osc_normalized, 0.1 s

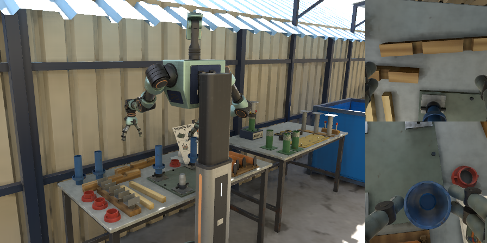R 368 -319 216, 5 48 -88, 100 -8 2, 54, tips 0 -36 145, 12 35 147, -12 36 147. L 623 44 251, 1 0 -100, 0 -100 0, 124, tips 0 71 146, 12 -69 147, -12 -69 147. Base. Camera -1147 1175 827, 72 -66 -22, -67 -74 1

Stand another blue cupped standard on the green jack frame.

[0.014, -0.009, 0.109, 0.000, 0.000, -0.035, 0.02, 0.000, 0.000, 0.000, 0.000, 0.000, 0.000, 0.000, 0.000, 0.000, 0.029, 0.137, 0.008, -0.003, -0.063, 0.000, -0.67, 0.000, -0.011, -0.001, 0.000, 0.021, -0.001, 0.000, 0.021, -0.001, 0.000, 0.000, 0.000]
